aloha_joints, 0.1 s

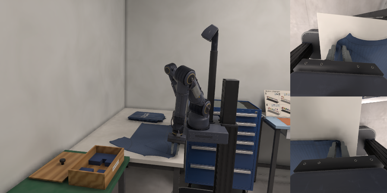R joints 6 45 -47 147 -46 -27 -83, 207 -322 28, 9 0 -100, -100 0 -9, 14. L joints 55 34 10 147 -142 24 3, 209 317 28, 9 0 -100, 100 0 10, 22. Torso joints 573. Base. Camera 164 1645 614, 18 -97 -17, -98 -19 2
[0.966, 0.586, 0.170, 2.567, -2.482, 0.415, 0.051, 0.20, 0.101, 0.780, -0.821, 2.560, -0.805, -0.468, -1.453, 0.13, 0.573, 0.000, 0.000, 0.000]

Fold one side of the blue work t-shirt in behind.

[0.927, 0.581, 0.138, 2.566, -2.435, 0.403, 0.024, 0.27, 0.101, 0.775, -0.823, 2.562, -0.812, -0.453, -1.451, 0.28, 0.573, 0.000, 0.000, 0.000]
